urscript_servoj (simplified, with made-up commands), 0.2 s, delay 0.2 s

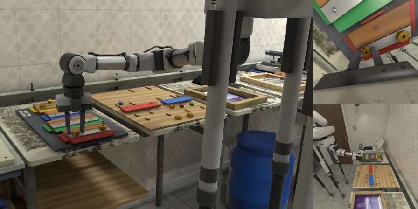R joints 10 75 -90 108 75 -95 111, 577 333 49, 0 0 -100, -24 -97 0, 33. Torso joints 667. Base. Camera -467 753 478, 78 -56 -29, -58 -82 3
servoj([0.1809, 1.3007, -1.5688, 1.8887, 1.3114, -1.6556, 1.9359])
rq_move(178)
set_torso([0.667])
set_base([0.000, 0.000, 0.0000])

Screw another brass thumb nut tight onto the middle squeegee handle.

servoj([0.1796, 1.3712, -1.6207, 1.8901, 1.3640, -1.5848, 1.0260])
set_base([0.000, 0.000, 0.0001])
